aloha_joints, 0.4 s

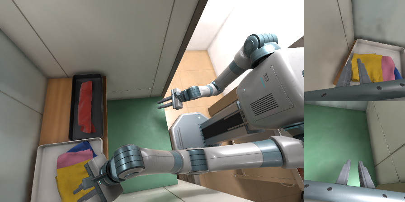R joints -5 2 -21 131 -18 -88 21, 509 -150 911, 66 -6 -75, -9 -100 0, 26. L joints 64 -2 -5 71 -17 -92 25, 905 273 1241, 66 30 -68, 45 -89 5, 20. Torso joints 848. Base. Camera 723 210 1850, -16 -38 -91, -98 14 12
[1.118, -0.027, -0.082, 1.243, -0.301, -1.613, 0.438, 0.15, -0.085, 0.030, -0.375, 2.292, -0.309, -1.530, 0.368, 0.20, 0.848, 0.000, 0.000, 0.000]

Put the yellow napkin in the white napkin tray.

[1.109, -0.034, -0.092, 1.388, -0.218, -1.723, 0.293, 0.15, -0.085, 0.029, -0.375, 2.291, -0.309, -1.530, 0.368, 0.20, 0.848, 0.000, 0.000, 0.000]
